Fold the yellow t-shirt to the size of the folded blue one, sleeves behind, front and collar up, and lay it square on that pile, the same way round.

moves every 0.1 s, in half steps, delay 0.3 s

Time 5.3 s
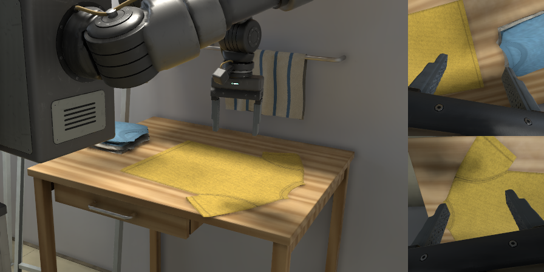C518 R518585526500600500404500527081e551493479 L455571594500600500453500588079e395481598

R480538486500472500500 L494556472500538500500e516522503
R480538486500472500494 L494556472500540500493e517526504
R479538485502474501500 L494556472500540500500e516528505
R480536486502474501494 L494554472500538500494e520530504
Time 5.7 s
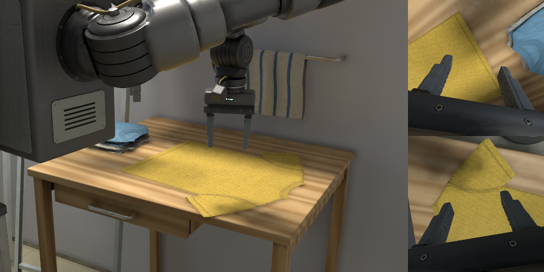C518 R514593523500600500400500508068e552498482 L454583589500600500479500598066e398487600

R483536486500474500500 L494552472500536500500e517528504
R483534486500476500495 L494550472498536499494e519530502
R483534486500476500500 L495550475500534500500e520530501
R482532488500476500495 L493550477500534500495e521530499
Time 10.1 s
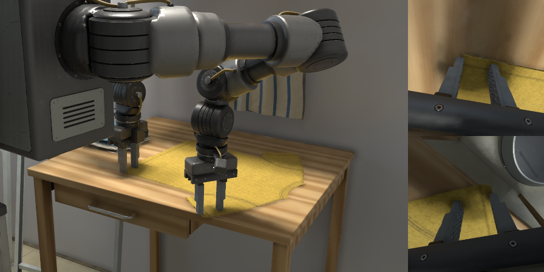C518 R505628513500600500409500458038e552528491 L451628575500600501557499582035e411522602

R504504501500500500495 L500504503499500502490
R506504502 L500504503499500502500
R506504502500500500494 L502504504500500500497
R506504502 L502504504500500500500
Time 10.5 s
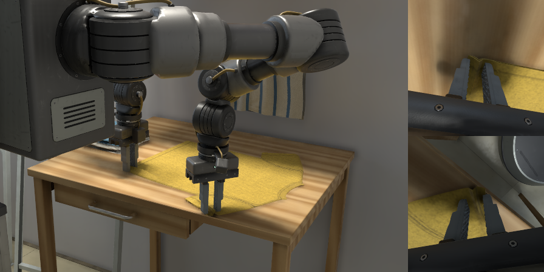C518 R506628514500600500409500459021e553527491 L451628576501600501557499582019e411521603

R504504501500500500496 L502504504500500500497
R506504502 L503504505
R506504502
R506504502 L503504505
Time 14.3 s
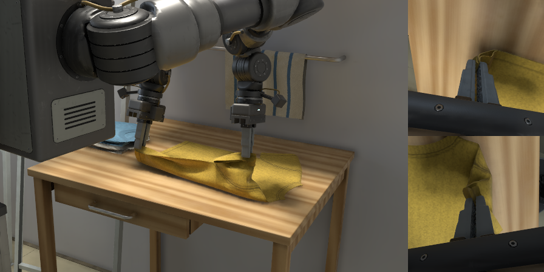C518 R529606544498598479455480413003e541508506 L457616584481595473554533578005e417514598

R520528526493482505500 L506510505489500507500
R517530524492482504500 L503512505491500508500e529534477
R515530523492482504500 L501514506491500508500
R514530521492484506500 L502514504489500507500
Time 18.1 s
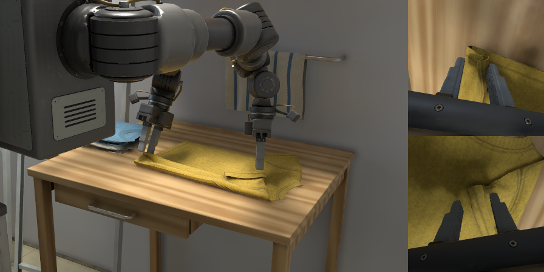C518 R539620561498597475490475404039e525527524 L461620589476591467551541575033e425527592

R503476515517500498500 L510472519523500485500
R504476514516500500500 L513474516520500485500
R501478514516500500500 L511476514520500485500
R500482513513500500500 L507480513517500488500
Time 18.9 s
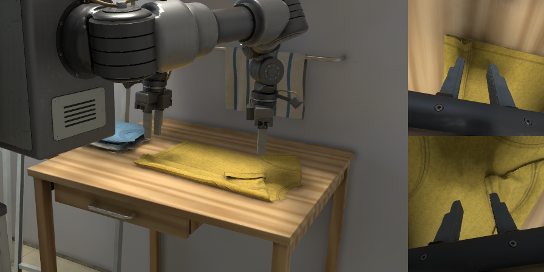C518 R540610568500600498490498401039e537518513 L465610596497600497557504582033e412515602

hold
R498500499
R498500496 L497500497 B501500500
R496500492 L495500493 B503500500
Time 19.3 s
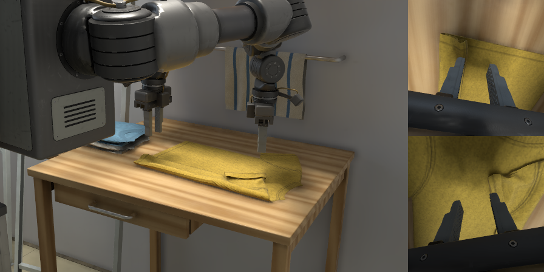C518 R540609569500600500490500401039e538517511 L466609597500600500557500582033e411513602

R493500489 L495500491 B506500500
R492500488 L492502488 B508500500
R489500486 L490502484 B510500500
R487500481 L487500481 B511500500
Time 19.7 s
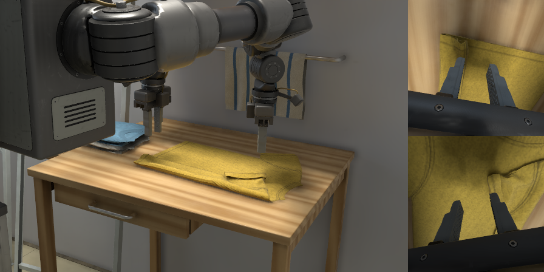C518 R540609568500600500490500401039e539517511 L466609597500600500557500582033e410513603

R485500477 L484498479 B513500500
R483500476 L483500476 B514500500
R483500476 L483500476 B515500500
R482500475 L482500475 B516500500
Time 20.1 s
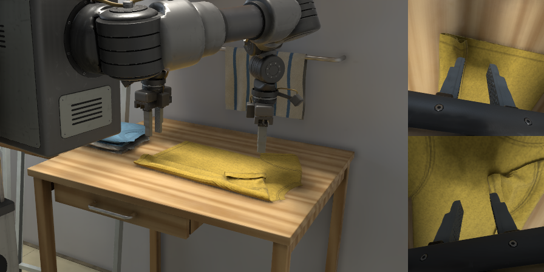C518 R540609568500600500490500401039e544517512 L466609597500600500557500582033e412513607

R483500473 L480500474 B516500500
R483500473 L481500472e497494500 B516500500
R482500475 L483500473 B515500500
R483498476 L483498476 B514500500
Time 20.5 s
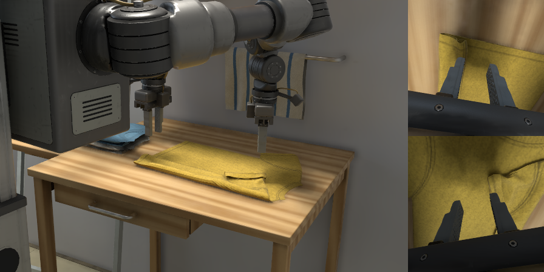C518 R540609568500600500490500401039e550516513 L466609597500600500557500582033e413513613

R484498479 L484500479 B513500499
R485500480 L487500481 B512500499
R488500483 L488500483 B510500500
R493500487 L490500487 B508500500
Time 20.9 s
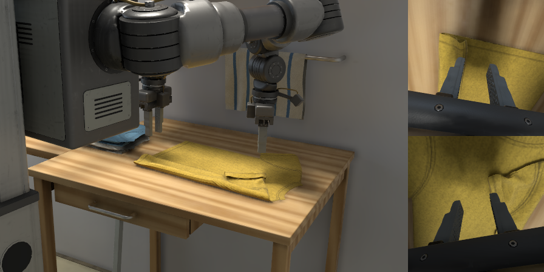C518 R540609569500600500490500401039e557516515 L466609597500600500557500582033e416513619

R493498489 L493500489 B506500500
R495498493 L495498493
hold
hold
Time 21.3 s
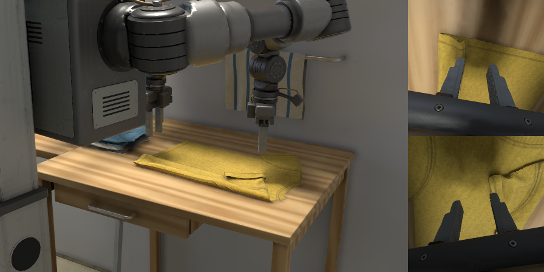C518 R541609569500600500490500401039e560517516 L466609597500600500557500582033e418513623

R498500499
hold
hold
hold
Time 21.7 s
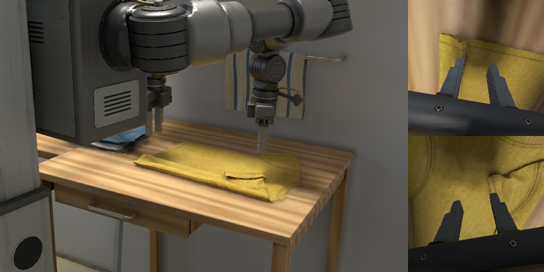C518 R540609568500600500490500401039e561516516 L466609597500600500557500582033e418513624

hold
R499502486500506500500 L497502495
R499504473500512500500 L494506492
R498506462500516500500 L492510488
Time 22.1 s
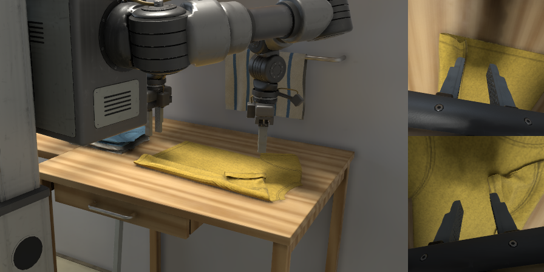C518 R540609568500600500490500401039e561517516 L466609597500600500557500582033e418513624

R497506456500518500497e516496471 L490512484
R496510451500520500500e517496467 L487514481
R496514448500522500500 L487516481
R494520444500524500500 L487520481
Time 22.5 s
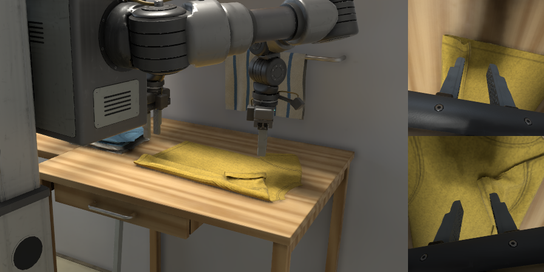C518 R540610562500600500481500402039e563517513 L465610595500600500557500582033e418514624

R497522443500524500497 L487522481
R495526442500524500500 L487528481
R496528445500522500500 L487528481
R495530449499520502500 L488528483
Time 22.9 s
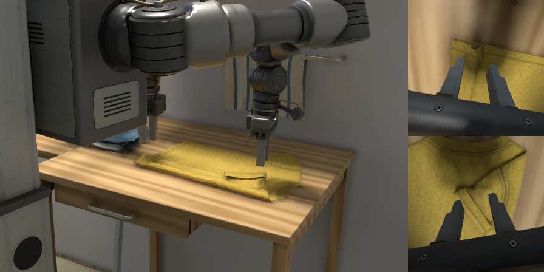C518 R539613551500600500465500406033e567518505 L462614591500600500557500582033e419517624

R497530453499520502500 L489526486
R499526460498518499500 L490524487
R498522467498514499500 L492518488
R497512482 L495510493
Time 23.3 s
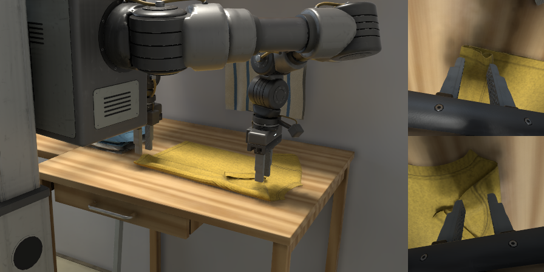C518 R538619540500600500450500413033e571523497 L459620588500600500557500582033e420522624

R498504493
hold
hold
R499506502 L500506500
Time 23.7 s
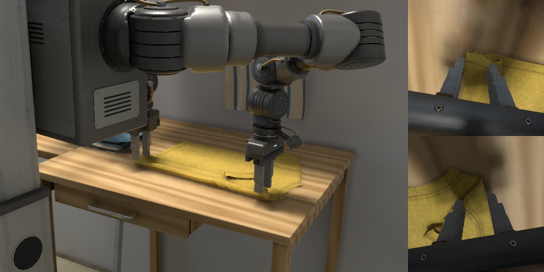C518 R538623534500600500443500418033e572527493 L458623586500600500557500582033e420525624

R497512503 L500512500
R496516505 L502516501
R495518506 L500518503
R495516506 L500518503
R496514505500500500497 L500514500500500500497
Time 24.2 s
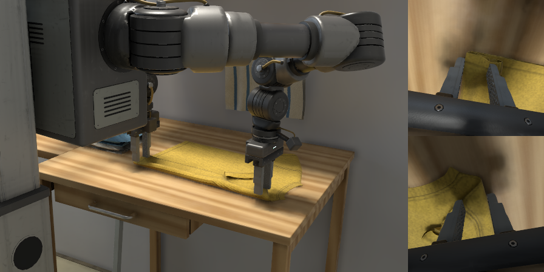C518 R538625534500600500443500418033e572528493 L458625586500600500557500582033e421526623

R499508502500500500496 L500508500500500500496
R500504500500500500509 L500504500500500500509
R498504499500500500500
hold
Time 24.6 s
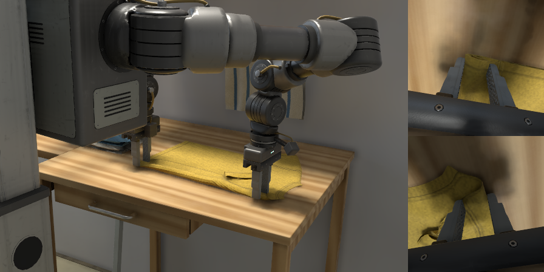C518 R537628536500600499443500418033e571530495 L458628586500600500557500582033e421529623

hold
hold
hold
R502504501499500502494 L502504501498500499494
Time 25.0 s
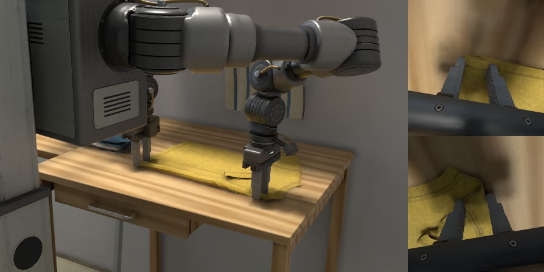C518 R537628536501600500443501418032e571531495 L458628586500600501557500582032e421529623

R503504503499500502490 L502506504498500499490
L502506504
R503504503500500500490 L502506504499500502490
R502504504
R503504505 L500506503499500502496
R503504503499500502490e498494506 L502506504
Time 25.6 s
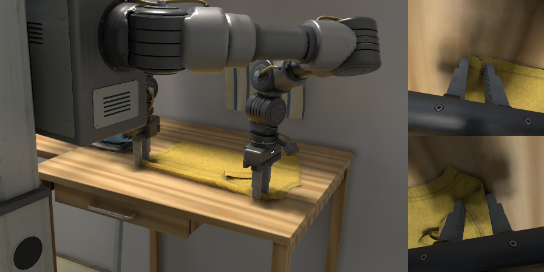C518 R537628536500600500443500418031e571531495 L459628587501600500557499582022e420529624

R503504503499500502490e498494506 L502506504499500502496
R503504503500500500493e497502503 L503506505
R503504503498500499494e500506500
R503506503e500502503 L502506504
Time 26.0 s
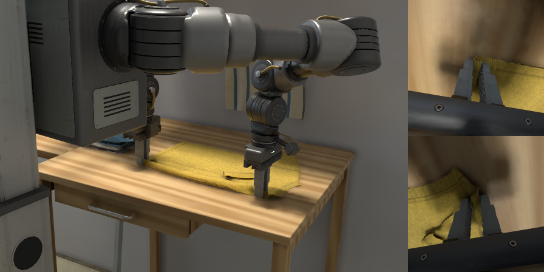C518 R537628537500600500443500418014e571530496 L459628587500600500557500582011e420529624

R503506503 L502506504
R503504503500500500500
R503506503500500500490 L503506505
L502506504
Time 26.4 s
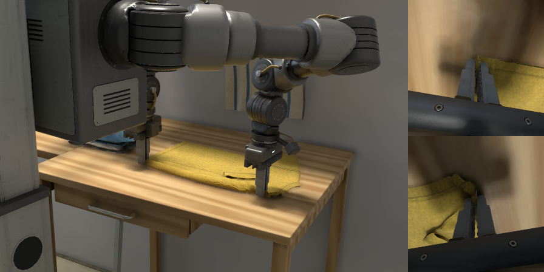C518 R538628537500600500443500418006e571530496 L459628588500600500557500582006e420529623

hold
hold
R501494498 L497496500
R499484494497500500500 L497484497e499480502
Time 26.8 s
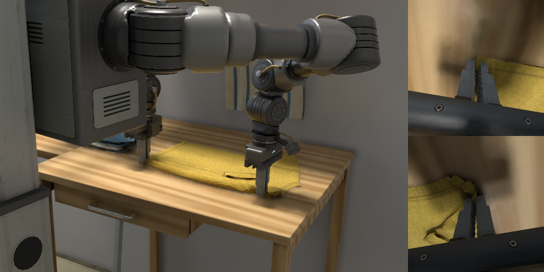C518 R538628538500600500443500418005e571530496 L460628588500600500557500582006e420529623

R496476492 L495476496499500502500
R493470489497500503500 L494470492
R492466488 L492466491497500500500
R492464488497500500500 L490466490496500502500
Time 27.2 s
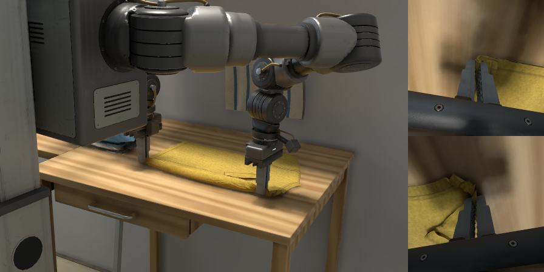C518 R538626537500600499443500418005e571529496 L459626588500600500557500582006e420527624

R490464487496500502500 L492464488
R489464486495500503500 L492462488496500505500
R488462480493500505500e499472494 L489462486493500505500
R486460479493500505500e497460497 L488462483493500505500
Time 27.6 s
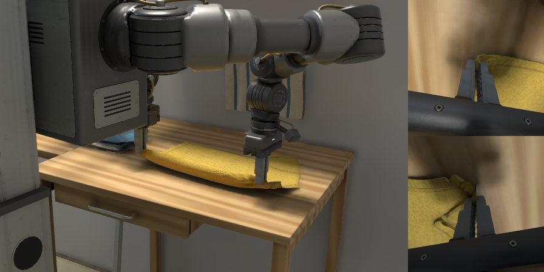C518 R536619535499600498443498418005e572524494 L458619586499600498557503582006e419522624

R485460477491500505500e496448502 L485462480492500506500
R482460478491500505500e494456501 L484460479492500506500
R483460476491500505500e497468495 L485460477491500505500
R483462473489500507500e500476490 L485462477491502505500
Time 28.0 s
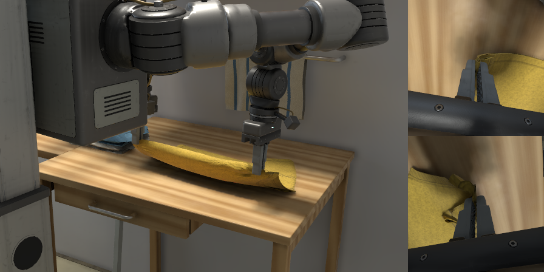C518 R534611531496600494443493418005e572518493 L455611582496600494557508582006e418517624

R483462476491500508500e498472490 L486460479489500507500
R484464479491500508500e494464495 L485462480491500508500
R485464480488498508500e491458498 L485464483488500508500
R485462480485500509500e492464501 L487464484488500508500
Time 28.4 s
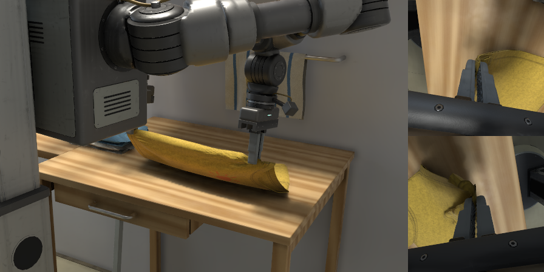C518 R530602526492599487443485419005e571510492 L452602578492599487557515581005e417511624

R487466481487500507500e496478499 L488468483488500508500
R490468481488500508500e495482496 L490468484488500508500
R490472481488500508500 L491470485488500508500
R490474484489500507500 L490474487489500507500
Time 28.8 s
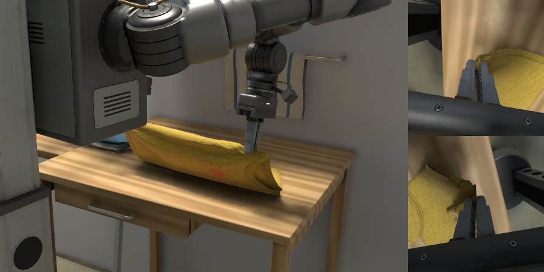C518 R527594521486597479445475421005e570502491 L449594574486597479555525580005e414507625

R490476487491500505500 L490476490492500506500
R489478488492500506500 L492480491492500506500
L495488493
R500496497 L498496496
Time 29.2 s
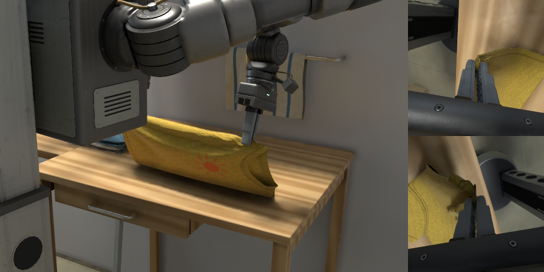C518 R525589518481594472446466423005e569499490 L447589571481594472554534577005e413504625

hold
L500500500
hold
hold
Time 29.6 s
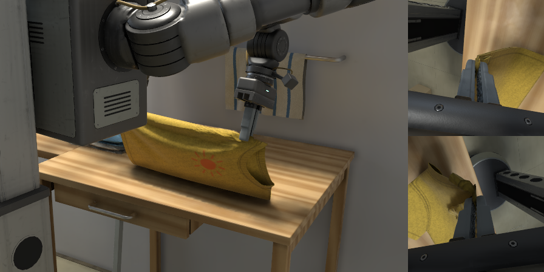C518 R524586517479593470447463424005e569498489 L447586570479593469553537576005e412503625

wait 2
R497500495496500502500 L497500495497500503500
R493500489493500505500 L493500489495500503500
R490500487491500505500 L489500486492500504500
R490500484489500507500 L485498483491500505500
R487498481489500507500 L485498480489500507500
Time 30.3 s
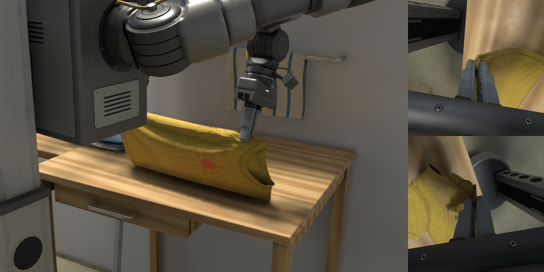C518 R523586516479593469447462424005e569498489 L446586569478592469553538576005e412504625

R487498481489500507500 L485500477488500508500
R488498480489500507500 L485500477490500510500
R488500483489500507500 L485498480491500508500e502506501
R491500485491500508500 L489498486492500506500
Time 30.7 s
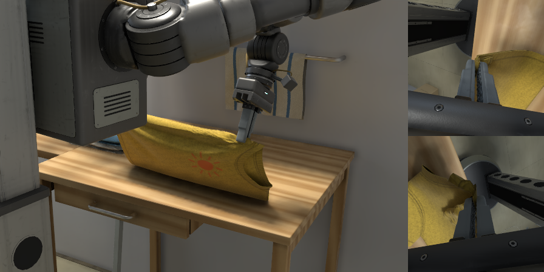C518 R521586513474589463449455427005e569499490 L444586566475589463551545573005e412506626

R493500489492500506500 L490500490493500505500
R495500493 L494500492
hold
R498498499
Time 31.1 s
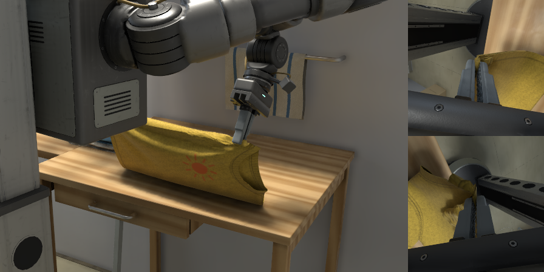C518 R519586510470585457451447430005e569500491 L441586562470585457548553570005e412508626

L500500500
hold
hold
hold
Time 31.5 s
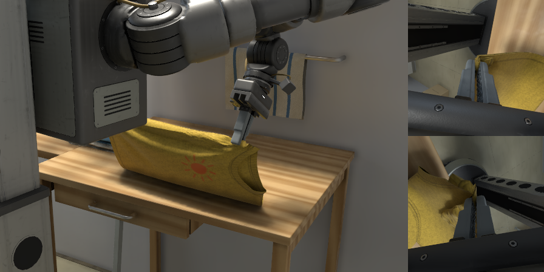C518 R518586509469584455452445431005e569501491 L440586561469584455548554569005e412509626

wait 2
R505502507 L505500507
R510502513 L510502516
R512504517 L514504521
R513504519 L515506523
R513506519 L517506524
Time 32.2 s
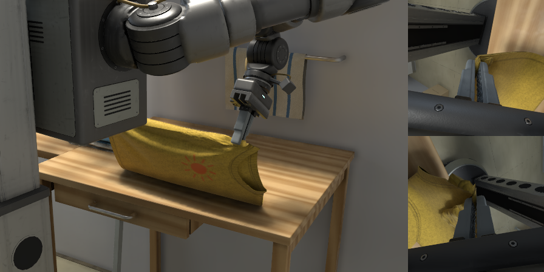C518 R519586509469584455452445431005e569501492 L441586561469584455548554569005e412509626

R515508520e492492516 L517508524
R515510523e488484521 L517510524
R515510525e487484526 L517510527
R515514525e490494525 L519514528
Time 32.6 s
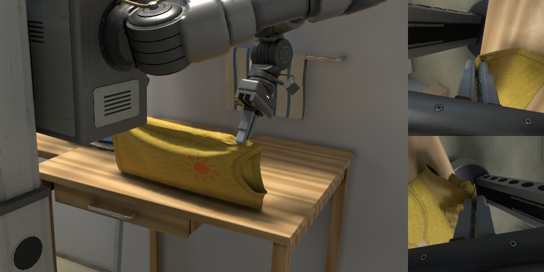C518 R521587513469584455452445431005e568501494 L444587566469584455548554569005e413509626

R518518525 L519520528499500502500
R520524526 L519524528
R520526526499498502500 L520526526
R519530528 L520530526
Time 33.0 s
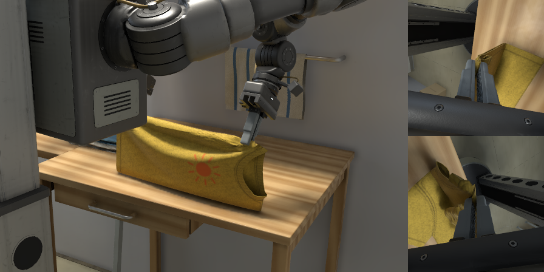C518 R525590518469584455452445431005e566499499 L448589572469584455548554569005e414509625

R520530529497500500500 L519530528498500499500
R519528528 L519528528497500500500
R519528528 L519528528
R519530528499500502500 L519530528499500502500
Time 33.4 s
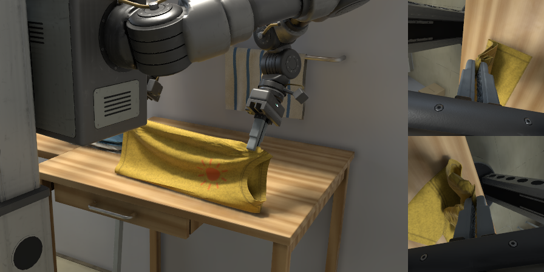C518 R529595524468583454453444431005e564502505 L452595577468583455547555569005e418512624

R520530526 L519530528
R520530526499500502500 L519530528499500502500
R519530528497500500500 L517530527
R515530525497500500500 L518530525499500502500
